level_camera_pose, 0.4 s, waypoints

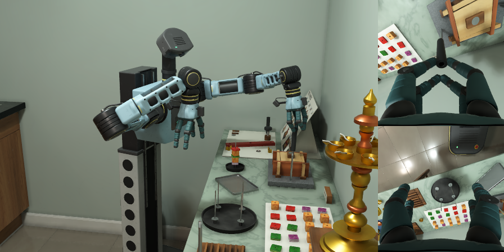R 2 481 1434, 0 100 0, 45 0 89, 112, tips 19 -66 131, 19 66 131, -19 66 131, -19 -66 131. L 448 514 1677, 20 97 -15, 55 1 84, 14, tips 19 16 131, 19 -14 130, -19 -6 128, -19 5 127. Base. Camera 776, 0 29 96, 100 0 0
R501620608500600500545500589112t500500500i500500500m500500500r500500500 L612629669520597485555501584014t500500500i500500500m500500500r500500500 B500500500

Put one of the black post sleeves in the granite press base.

R500620609 L612630669520597485555501584000t500489496i500517492m500506497r500494497
